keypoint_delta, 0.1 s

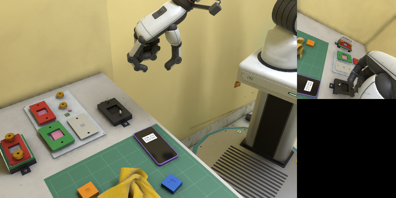R 19 454 740, 0 100 0, -97 0 -25, 31, tips 22 29 160, 23 101 157, 9 62 106, -14 57 94, -30 55 85. Camera 1449, 0 60 80, 100 0 0

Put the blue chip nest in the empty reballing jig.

R505508475496501494503501504t500501498i500500499m500500499r500501500l500500500
